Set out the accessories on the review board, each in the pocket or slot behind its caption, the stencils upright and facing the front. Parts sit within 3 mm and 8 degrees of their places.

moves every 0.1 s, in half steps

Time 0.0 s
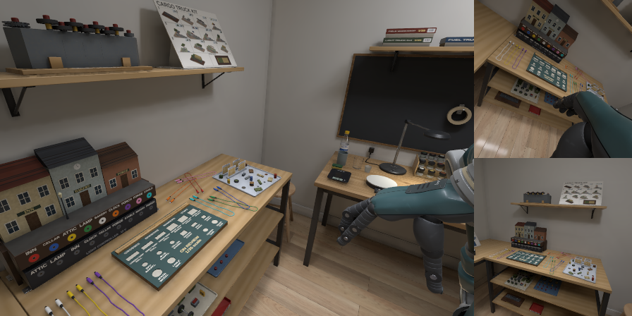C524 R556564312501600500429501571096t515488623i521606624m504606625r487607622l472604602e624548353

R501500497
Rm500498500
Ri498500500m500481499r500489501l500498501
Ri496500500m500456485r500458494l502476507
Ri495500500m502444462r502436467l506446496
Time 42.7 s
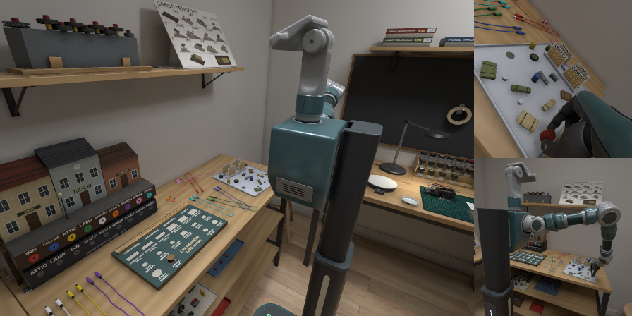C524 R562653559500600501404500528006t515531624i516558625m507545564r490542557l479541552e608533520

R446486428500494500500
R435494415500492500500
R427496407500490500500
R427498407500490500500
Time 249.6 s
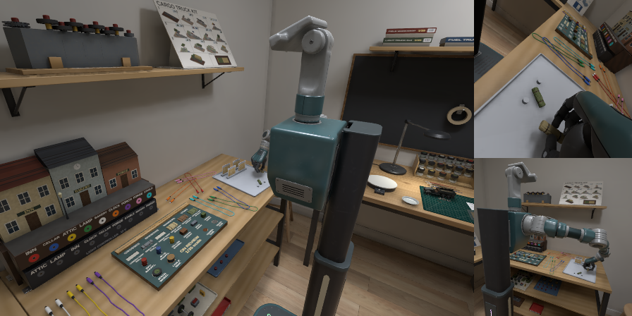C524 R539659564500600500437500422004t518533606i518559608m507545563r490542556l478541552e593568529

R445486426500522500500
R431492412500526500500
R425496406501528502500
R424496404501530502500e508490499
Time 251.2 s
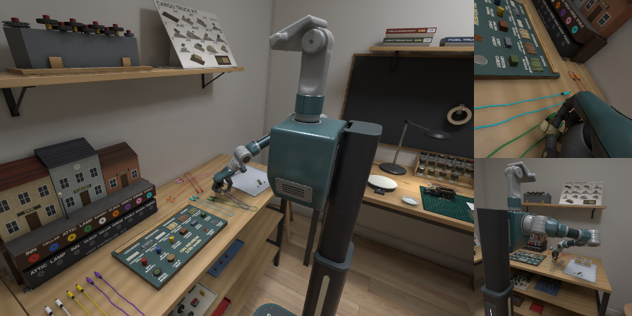C524 R483656497500600501401500484004t518533606i518559608m507545563r490542556l478541552e578574530

R422496405501530502500
R424496404501530502500
R426496404501530502500e396558466
R427498406500530500500e390554457
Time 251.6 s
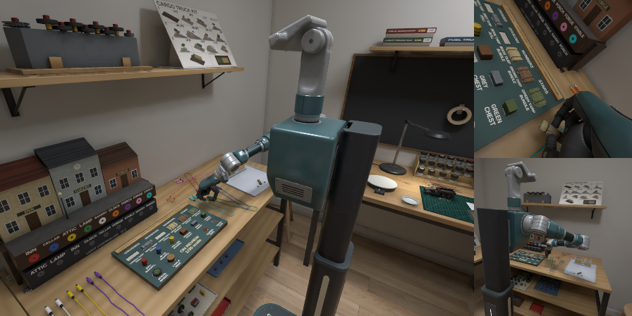C524 R468656478499600501400499504004t518533606i518559608m507545563r490542556l478541552e558587525

R425498406500530500500t499503499i501495497e389550447
R427498406500530500500e390550434
R426496404501530502500e393544424
R426498404501528502500e396538415
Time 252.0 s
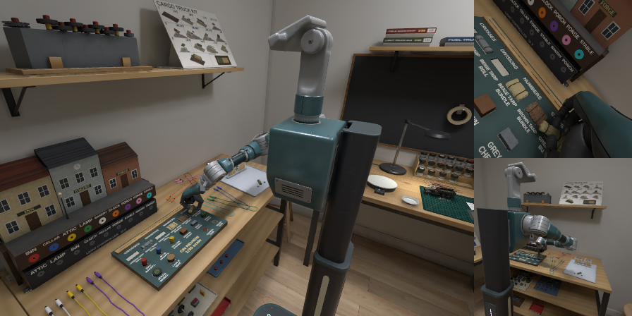C524 R453655459500600500403500525004t517533606i518559608m507545563r490542556l478541552e536597513

R425498406501528502500e400530407
R427498407500528500500e406524401
R431498410500528500500e415518397
R438498418500524500500e429512400
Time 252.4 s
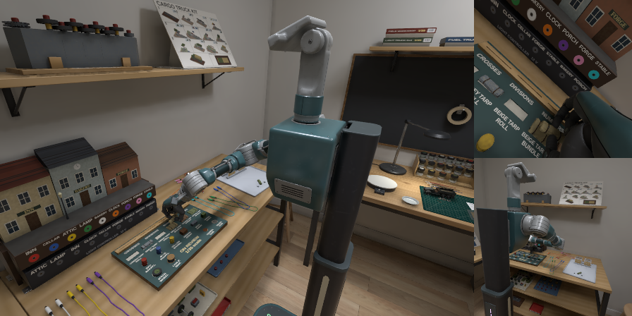C524 R438655441500600500410500544004t517533606i518559608m507545563r490542556l478541552e517602494

R449502431503520501500e444506412
R465514451503514501500e464506432
R478526470501508502500e481508456
R491526488498504501500
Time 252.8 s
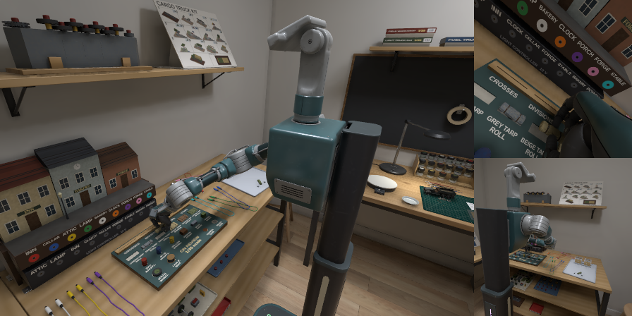C524 R430657430500600501415500553004t517533606i518559608m507545563r490542556l478541552e508603480

R499518496
R502510499
hold
hold
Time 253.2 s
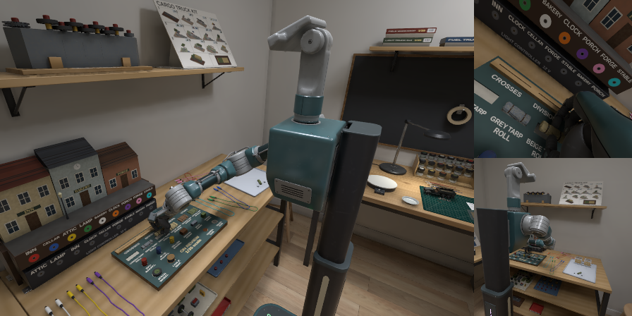C524 R429660430500600500416500554004t517533606i518559608m507545563r490542556l478541552e508604479

hold
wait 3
R501500502
hold
hold
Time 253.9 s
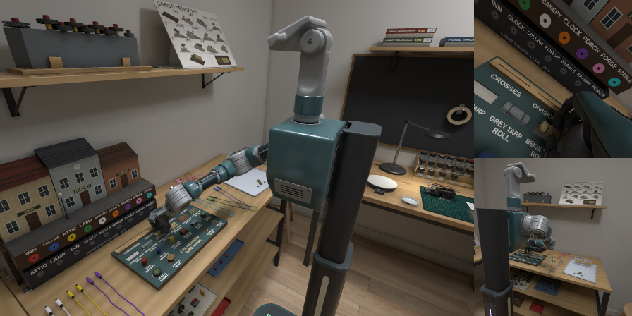C524 R429660431500600500416500554004t517533606i518559608m507545563r490542556l478541552e509604479

hold
R502502499
R501506497
R501510497
R501510497
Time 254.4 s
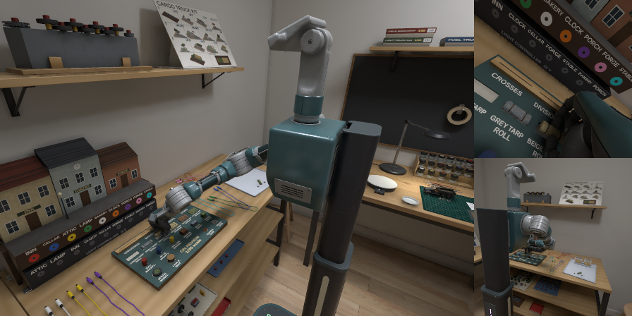C524 R429662430500600500416500554004t517533606i518559608m507545563r490542556l478541552e509605478

R502510499
R502508499
R501506497
R501504497
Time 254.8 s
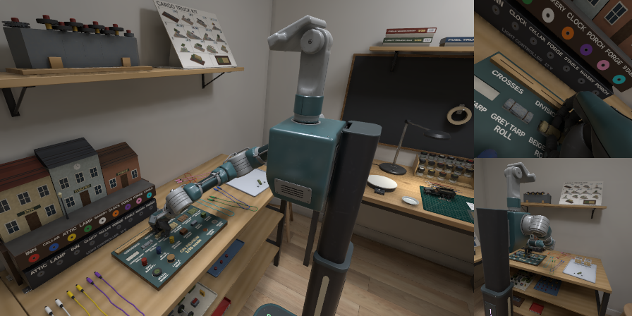C524 R429663430500600500416500554004t517533606i518559608m507545563r490542556l478541552e509605478

hold
Rt501502499i501496498
Rt500501499i500499499
Rt500499500i500501500
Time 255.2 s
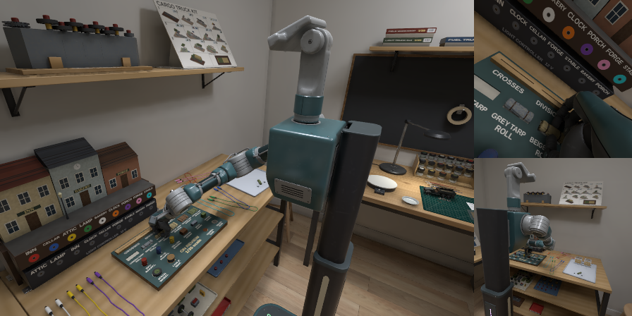C524 R429663430500600500416500554004t518533606i518559608m507545563r490542556l478541552e509606478

Rt500498500i500501500
Rt500497501i500502500
Rt500497500i500502500
Rt499496500i499504500
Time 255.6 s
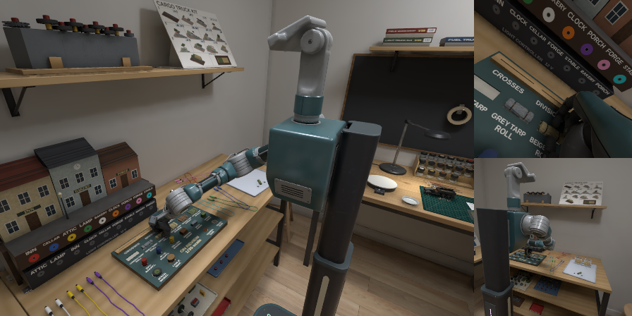C524 R429663430500600500416500554008t517530607i518562608m507545563r490542556l478541552e509606478

Rt500498500i499504500m500499504r500499504l500498502
Rm500499507l501498503
Rm500498507r501497505l501497504
Rm500500506r500499505l501499505
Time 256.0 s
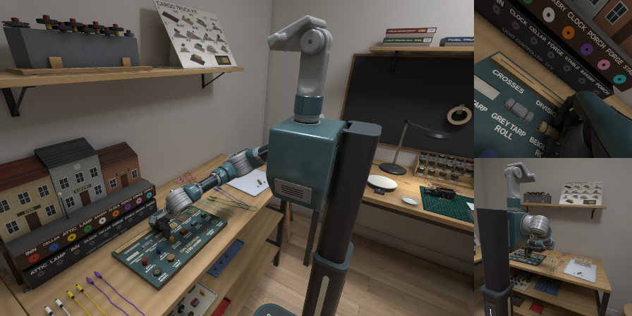C524 R429663430500600500416500554011t517528607i517565608m507543570r490540561l479539555e509606478

Ri500500499m500500504r500500504
Rr500501503
Rm500500502r500500502l500500501
Rl500500501
Rr500500501
R502496499
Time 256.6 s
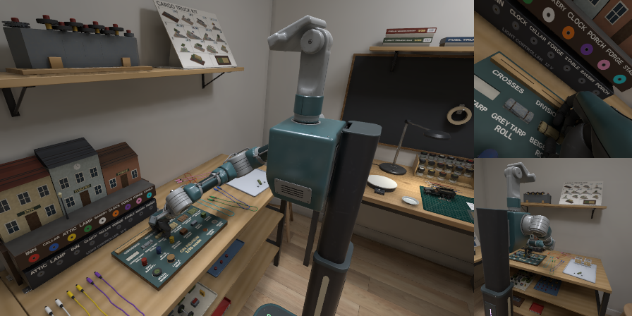C524 R429663430500600500416500554011t517528607i517565608m507543574r490540566l479539559e509606478

R502486499
R502472499
R501456497
R499448498
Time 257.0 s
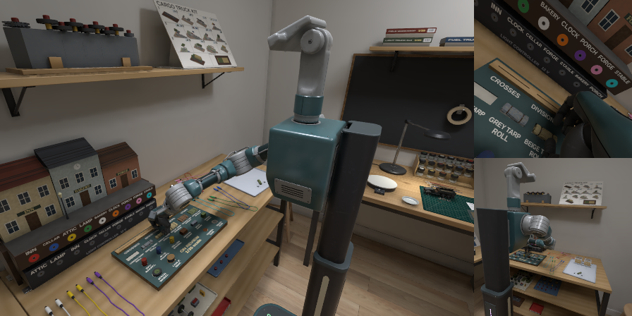C524 R429657430500600500416500554011t517528607i517565608m507543574r490540566l479539559e509604479

R499448498
R502462499502500499500e490480508
R502474499
R502486499
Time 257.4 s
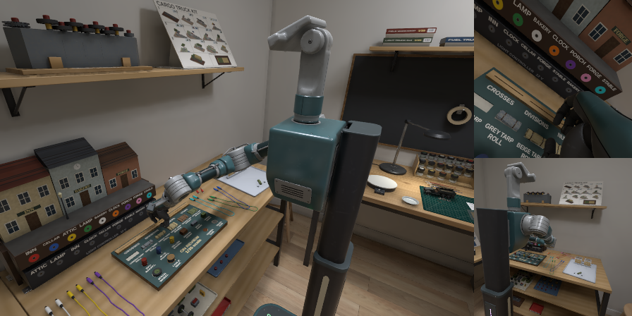C524 R429650431500600500416500554011t517528607i517565608m507543574r490540566l479539559e507601481

hold
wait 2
Rt500500501i499501503
Rt501494508i498509511
Rt501479516i497524517
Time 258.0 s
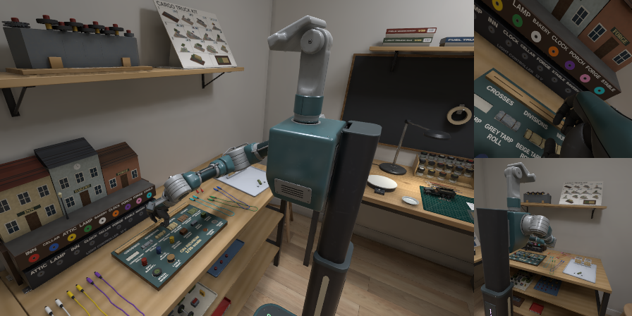C524 R429650431500600500416500554013t517527609i517567612m507543574r490540566l479539559e507600481

Rt500470516i498533513
Rt500470509i500527505
Rt498478501i501514500
Rt498488499i501508499
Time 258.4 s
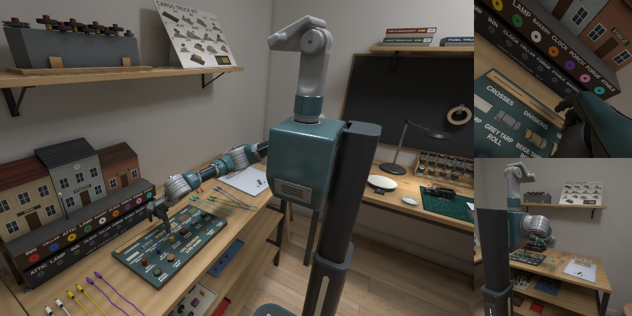C524 R429650431500600500416500554064t518494624i515601624m507543574r490540566l479539559e507600481

hold
Rt498498499
hold
hold
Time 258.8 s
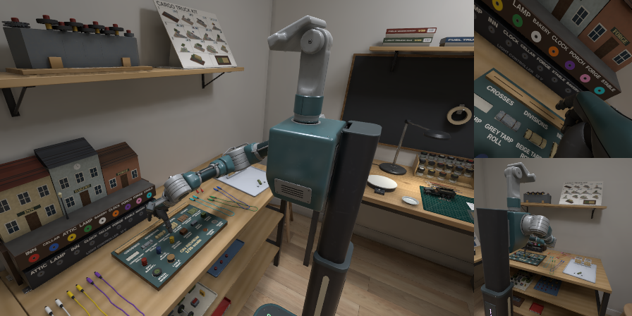C524 R429650431500600500416500554071t515488623i515606624m507543574r490540566l479539559e507600481

Rt500499500
hold
hold
R502490499
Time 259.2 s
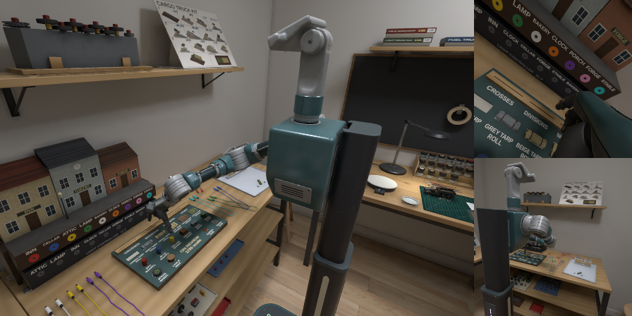C524 R429650431500600500416500554072t515487623i515606624m507543574r490540566l479539559e507600481

R506480504t500503501i500492502
R523478521500496500500t500508502i500486502
R543484542500490500500t500511501i500484501
R561492563500486500500t500511501i500488500
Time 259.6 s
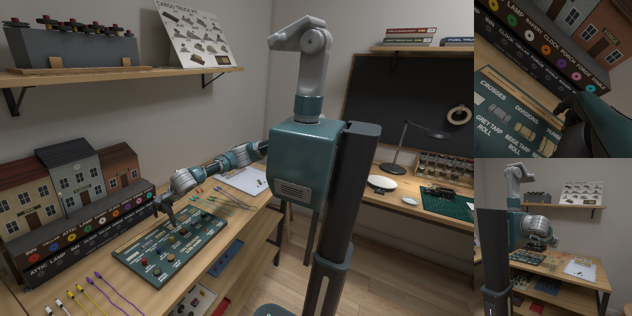C524 R435646436500600500413500550055t515497625i515590625m507543574r490540566l479539559e510600487

R575498575500484500500t500511500i500489500e569494594
R581502581500484500500t500511500i500488500e581490598
R581504581500482500500t500511500i500488500e590486595
R580504579499482498500t500510500i500488500e596484586
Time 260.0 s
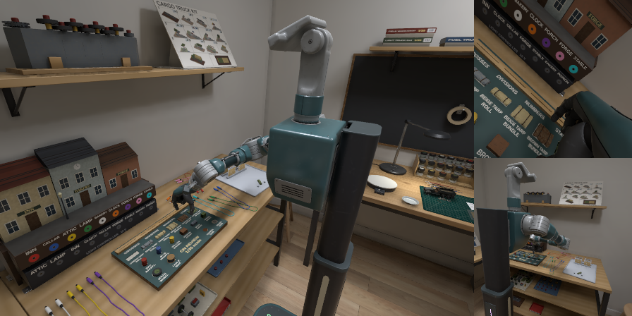C524 R450647453499600500408499539036t515509625i515577625m507543574r490540566l479539559e526599505

R580504579499482498500t500510500i500488500e603476581
R580502579500484500500t500510500i500495500e609470575
R581502581502484499500t500509500i500495500
R581502581502482499500t500510500
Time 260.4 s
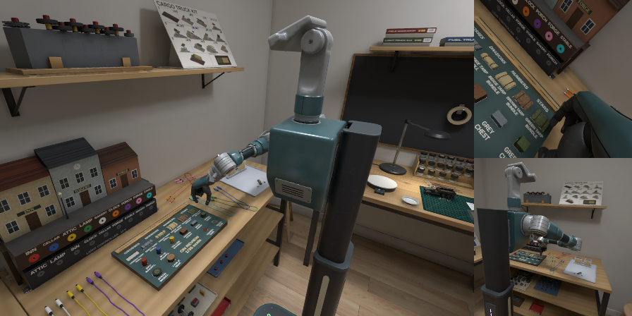C524 R466647469499600501404499528021t515520625i516568626m507543574r490540566l479539559e547593520

R581504581499482498500t500501499i500494499
R581504581499482498500t500501500i500499500
R581504581500482500500t500501500e621440528
R580502579500482500500t500507499i500497499m500500499r500500499e620434520
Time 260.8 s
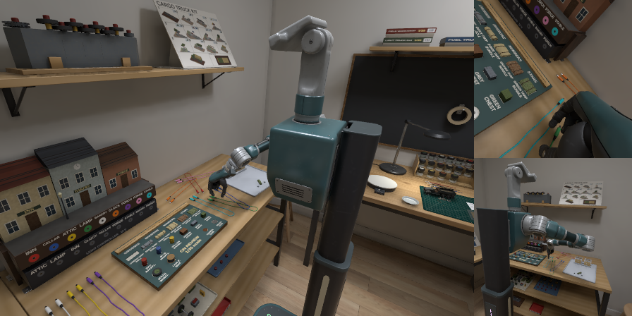C524 R483648486499600501401499516017t515523625i516566626m507543574r490540566l479539559e572583528

R579502582500484500500t500502500i500501500m499500500r500500501e616434508
R581502581500484500500t500502500
R579502582500484500500r500500501
R581502581500482500500i499501500
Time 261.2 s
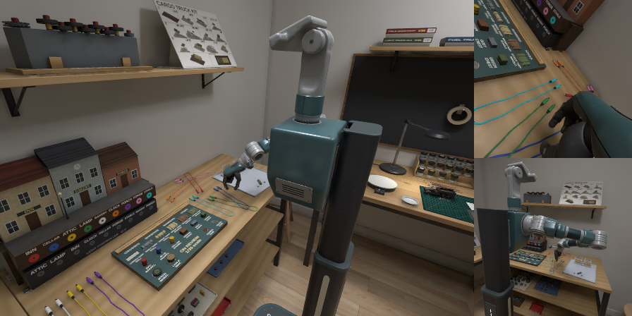C524 R499649503499600501400499504014t515526624i516566625m506543574r490540566l479539559e595571528

R579502580500482500500
R581504581499482498500
R580504579501482497500
R579502580502482499500
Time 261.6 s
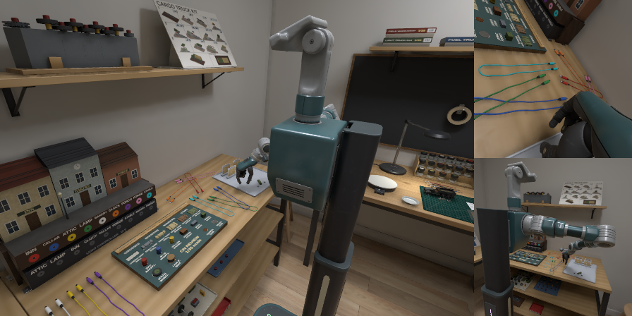C524 R516650520500600501400500492014t515526624i515566625m506543574r490540566l479539559e610561523

R577502576500482500500
R577502576500482500500
R574502573500482500500
R567502565500484500500
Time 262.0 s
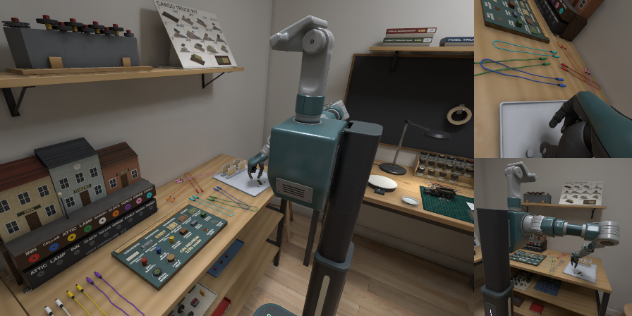C524 R531650535500600501402500480014t515526624i515566625m506543574r490540566l479539559e618556519

R557504556500486500500
R540514539500490500500
R525524523500494500500
R511526507
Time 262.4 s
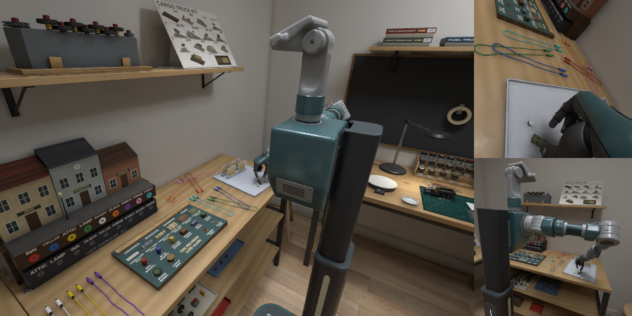C524 R539654543500600500403500474014t515526624i515566625m506543574r490540566l479539559e619556518

R503520501
hold
R500504496
hold
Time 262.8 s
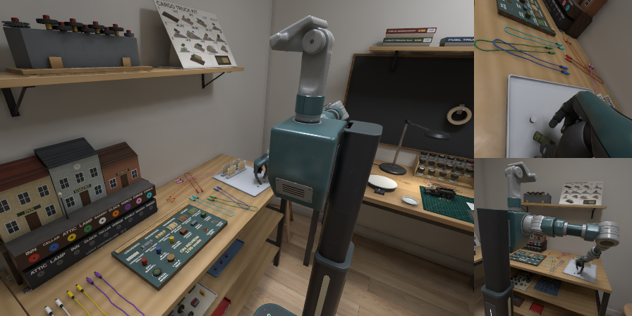C524 R539656543500600501403500474014t515526624i515566625m506543574r490540566l479539559e618557519

hold
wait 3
R499496496
hold
R499496496
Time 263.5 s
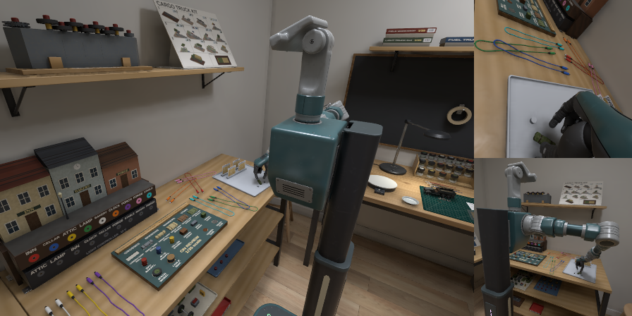C524 R539656543500600501403500474014t515526624i515566625m506543574r490540566l479539559e618557519

hold
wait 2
R501508497
R501518497
R501528497500498500500
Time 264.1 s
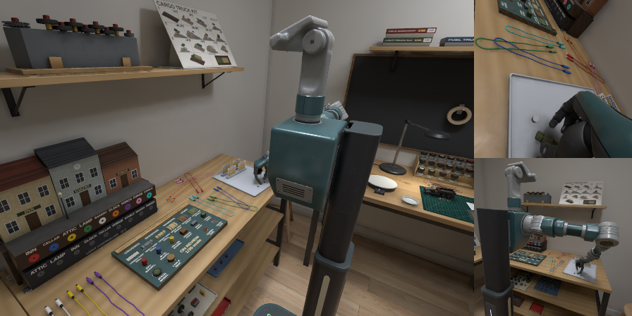C524 R539658543500600500403500474014t515526624i515566625m506543574r490540566l479539559e617557519

R499532498
R499528498
R499518496
R501506497
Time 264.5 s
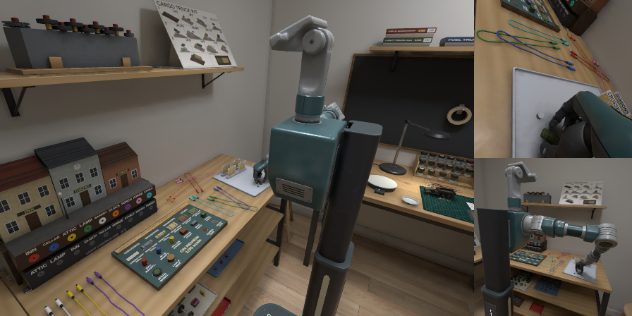C524 R539664543500600500404500473014t515526624i515566625m506543574r490540566l479539559e614560521

hold
hold
Rt500503500i500498500
Rt500505500i500496500
Ri500496500
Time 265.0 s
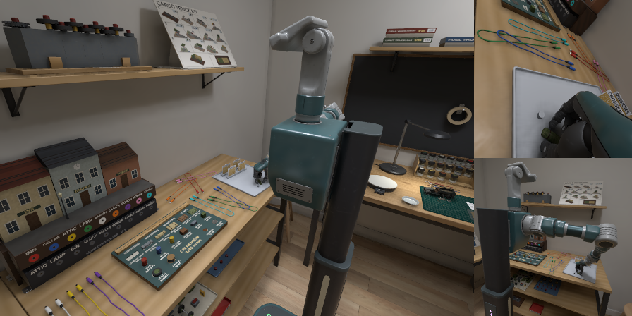C524 R539664543500600501404500473010t515529625i515564625m506543574r490540566l479539559e614560521

Rt500505500i500495500
Rt500505500i501495500
Rt500505500i501495500
Rt500505500i501495500
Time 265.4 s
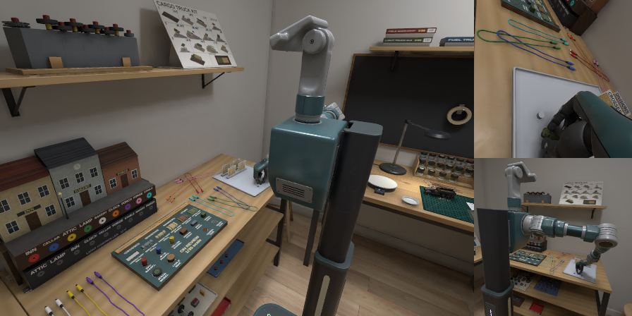C524 R539663543500600501404500473004t515533625i516560626m506543574r490540566l479539559e614560521

Rt500503499i500497499r500500499
Rt501508497i501493497m501500497r500500497l500501498
Ri501492497l501500497
Rt500510497i501491497r500500497l501501497
Rm500500497r500500497l501501498
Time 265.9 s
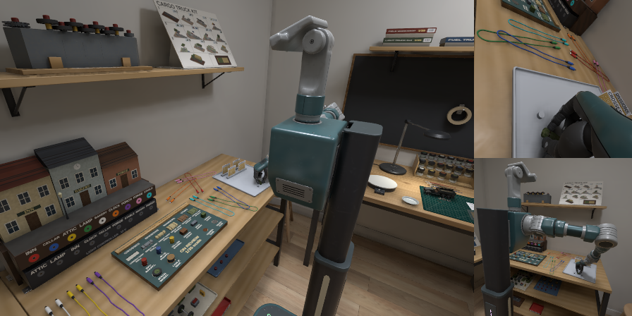C524 R539664543500600500404500473002t515534624i516559625m507543571r490540563l479539556e614560521

Rm500500497r500500497l501500498
Rt501509498m500500497r500500497l500500498
Rm500500497r500500497l500500498
hold
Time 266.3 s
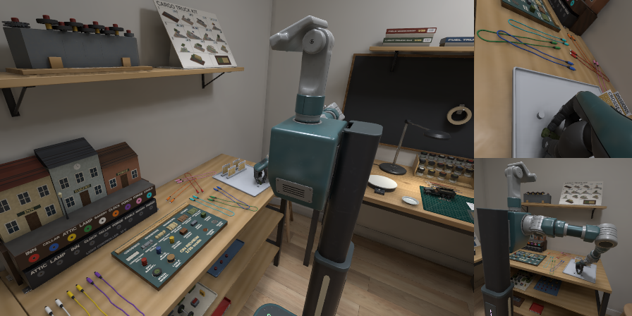C524 R539664543500600501404500473002t515534625i516559625m507543568r490540560l479540554e614560521

R499496496m500500497r500501497l500501498
R499488496
R499478498
R501470497m500501498r499501499l500501499
